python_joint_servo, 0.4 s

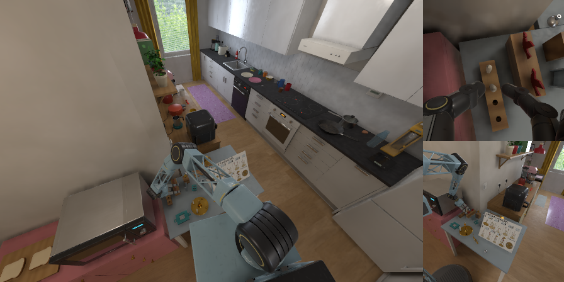R joints -22 96 33 76 66 -47 36, 640 450 107, 42 -8 -91, -7 -100 5, 26, tips 0 -26 176, 30 124 157, 0 23 178, -30 125 157. Torso joints 986. Base. Camera 18 184 1337, 66 -17 -73, -25 -97 0
arm.servo_j([-0.383, 1.678, 0.582, 1.326, 1.150, -0.812, 0.626])
arm.gripper.move(0.026)
arm.move_thumb(0.000, -0.026, 0.176)
arm.move_index(0.030, 0.124, 0.157)
arm.move_middle(0.000, 0.023, 0.178)
arm.move_ring(-0.030, 0.125, 0.157)
torso.move(0.986)
base.move(0.000, 0.000, 0.000)

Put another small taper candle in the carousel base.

arm.servo_j([-0.394, 1.718, 0.574, 1.277, 1.140, -0.797, 0.625])
arm.gripper.move(0.016)
arm.move_thumb(0.000, -0.023, 0.175)
arm.move_index(0.030, 0.123, 0.158)
arm.move_middle(0.000, 0.020, 0.177)
arm.move_ring(-0.030, 0.123, 0.159)
